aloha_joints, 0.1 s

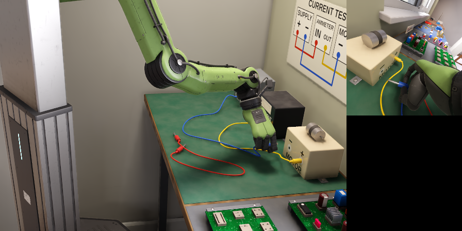R joints 0 31 78 -81 119, 384 -486 43, 24 3 -97, -41 -90 -13, 1, tips 18 35 106, 21 57 107, 7 45 63, -10 43 55. Torso joints 851. Base. Camera -579 -1092 670, 62 66 -43, 74 -67 4
[-0.007, 0.543, 1.358, -1.412, 2.069, 0.01, 0.018, 0.035, 0.106, 0.021, 0.057, 0.107, 0.007, 0.045, 0.063, -0.010, 0.043, 0.055, 0.851, 0.000, 0.000, 0.000]

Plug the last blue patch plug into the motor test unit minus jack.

[0.001, 0.539, 1.308, -1.339, 2.246, 0.00, 0.021, 0.049, 0.099, 0.021, 0.043, 0.099, 0.007, 0.045, 0.063, -0.010, 0.042, 0.056, 0.851, 0.000, 0.000, 0.000]
